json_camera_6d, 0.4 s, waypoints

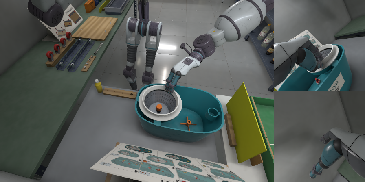R -293 -315 224, 30 93 -20, -92 24 -30, 119, tips 21 -14 152, 30 130 154, 6 130 155. L 168 -17 710, -30 82 48, 60 -23 76, 0, tips 21 -47 153, 33 -66 155, 8 -67 155. Camera 749, -2 -63 -78
{"right": {"position": [-0.293, -0.315, 0.224], "rotation": [0.235, -0.282, -0.930, -0.923, 0.235, -0.305], "gripper": 0.119, "thumb": [0.021, -0.014, 0.152], "index": [0.030, 0.130, 0.154], "middle": [0.006, 0.130, 0.155]}, "left": {"position": [0.168, -0.017, 0.710], "rotation": [-0.737, -0.524, 0.426, 0.604, -0.228, 0.764], "gripper": 0.000, "thumb": [0.021, -0.047, 0.153], "index": [0.033, -0.066, 0.155], "middle": [0.008, -0.067, 0.155]}}

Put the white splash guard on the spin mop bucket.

{"right": {"position": [-0.293, -0.316, 0.224], "rotation": [0.239, -0.283, -0.929, -0.921, 0.238, -0.309], "gripper": 0.119, "thumb": [0.021, -0.014, 0.152], "index": [0.030, 0.130, 0.154], "middle": [0.006, 0.130, 0.155]}, "left": {"position": [0.168, -0.014, 0.713], "rotation": [-0.738, -0.521, 0.430, 0.608, -0.235, 0.758], "gripper": 0.000, "thumb": [0.024, -0.072, 0.143], "index": [0.030, -0.052, 0.149], "middle": [0.007, -0.054, 0.148]}}
